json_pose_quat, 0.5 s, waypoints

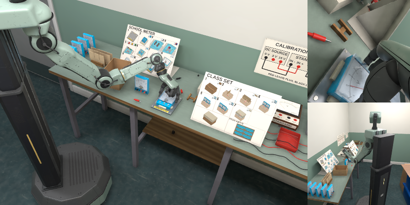R 727 -24 834, -17 -19 -97, 72 -70 1, 66, tips 15 -3 148, 17 110 149, 8 55 76, -13 51 68. Base. Camera 282 -1187 1947, 21 70 -68, 96 -26 2
{"arm": {"position": [0.727, -0.024, 0.834], "rotation": [0.055, 0.914, 0.385, -0.117], "gripper": 0.066, "thumb": [0.015, -0.003, 0.148], "index": [0.017, 0.110, 0.149], "middle": [0.008, 0.055, 0.076], "ring": [-0.013, 0.051, 0.068]}, "base": [0.000, 0.000, 0.000]}

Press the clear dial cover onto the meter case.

{"arm": {"position": [0.726, -0.024, 0.845], "rotation": [0.059, 0.914, 0.385, -0.116], "gripper": 0.076, "thumb": [0.018, -0.008, 0.149], "index": [0.019, 0.121, 0.150], "middle": [0.008, 0.055, 0.083], "ring": [-0.013, 0.050, 0.074]}, "base": [0.000, 0.000, 0.001]}
